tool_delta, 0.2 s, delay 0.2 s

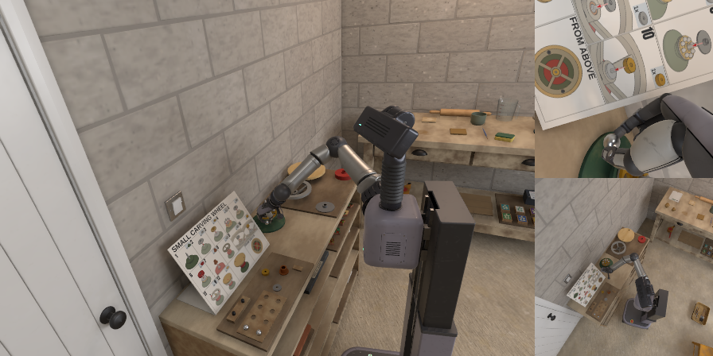R -98 864 1213, 8 96 25, -98 2 22, 6, tips 12 25 105, 13 52 105, 6 37 56, -9 35 50. Base. Camera 976, -5 47 88, 99 11 0

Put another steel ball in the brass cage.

R409538526503492515494t500507498i501492498m500500500r500500501 B500500500
